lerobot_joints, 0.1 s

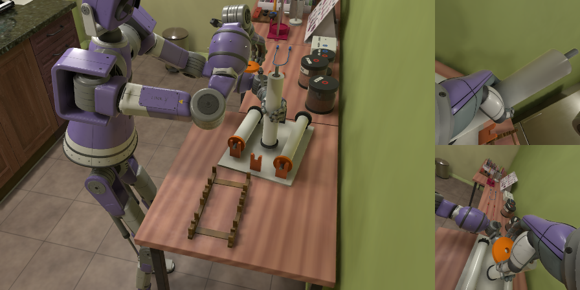R joints 90 7 -53 95 66 -92 20, 437 113 351, 0 0 -100, 56 83 0, 57, tips 15 10 124, 22 82 125, 4 81 125, -12 76 122. L joints 52 31 -43 62 142 -60 -5, 515 57 194, -39 -92 3, -92 39 2, 14, tips 15 -32 122, 20 -63 123, 4 -58 124, -12 -62 119. Torso joints 527. Base. Camera 409 -1053 954, -5 77 -64, 100 6 -1
{"right_j1.pos": 89.9, "right_j2.pos": 7.5, "right_j3.pos": -52.8, "right_j4.pos": 94.9, "right_j5.pos": 66.2, "right_j6.pos": -91.7, "right_j7.pos": 19.9, "right_grip.pos": 59, "right_thumb_x.pos": 15.2, "right_thumb_y.pos": 10.2, "right_thumb_z.pos": 124.4, "right_index_x.pos": 21.7, "right_index_y.pos": 82.2, "right_index_z.pos": 125.4, "right_middle_x.pos": 3.9, "right_middle_y.pos": 81.4, "right_middle_z.pos": 125.0, "right_ring_x.pos": -12.4, "right_ring_y.pos": 75.6, "right_ring_z.pos": 121.8, "left_j1.pos": 51.5, "left_j2.pos": 30.8, "left_j3.pos": -42.6, "left_j4.pos": 62.4, "left_j5.pos": 141.5, "left_j6.pos": -59.9, "left_j7.pos": -5.2, "left_grip.pos": 14, "left_thumb_x.pos": 14.9, "left_thumb_y.pos": -31.8, "left_thumb_z.pos": 121.9, "left_index_x.pos": 20.3, "left_index_y.pos": -63.1, "left_index_z.pos": 122.6, "left_middle_x.pos": 4.2, "left_middle_y.pos": -58.0, "left_middle_z.pos": 123.8, "left_ring_x.pos": -12.3, "left_ring_y.pos": -62.2, "left_ring_z.pos": 118.7, "t1.pos": 526.8, "forward.pos": 0.0, "left.pos": 0.0, "turn_left.pos": 0.0}

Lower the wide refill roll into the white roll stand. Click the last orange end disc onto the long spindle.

{"right_j1.pos": 96.7, "right_j2.pos": 7.7, "right_j3.pos": -53.6, "right_j4.pos": 86.0, "right_j5.pos": 67.9, "right_j6.pos": -90.7, "right_j7.pos": 19.5, "right_grip.pos": 43, "right_thumb_x.pos": 16.9, "right_thumb_y.pos": 44.1, "right_thumb_z.pos": 117.1, "right_index_x.pos": 20.3, "right_index_y.pos": 59.9, "right_index_z.pos": 121.4, "right_middle_x.pos": 4.6, "right_middle_y.pos": 70.4, "right_middle_z.pos": 122.9, "right_ring_x.pos": -11.8, "right_ring_y.pos": 71.5, "right_ring_z.pos": 121.0, "left_j1.pos": 51.6, "left_j2.pos": 30.9, "left_j3.pos": -42.7, "left_j4.pos": 62.5, "left_j5.pos": 141.4, "left_j6.pos": -59.8, "left_j7.pos": -5.1, "left_grip.pos": 0, "left_thumb_x.pos": 17.9, "left_thumb_y.pos": -50.7, "left_thumb_z.pos": 116.0, "left_index_x.pos": 20.0, "left_index_y.pos": -47.5, "left_index_z.pos": 117.6, "left_middle_x.pos": 4.2, "left_middle_y.pos": -57.3, "left_middle_z.pos": 123.6, "left_ring_x.pos": -11.9, "left_ring_y.pos": -60.6, "left_ring_z.pos": 117.7, "t1.pos": 526.8, "forward.pos": 0.1, "left.pos": 0.0, "turn_left.pos": 0.0}
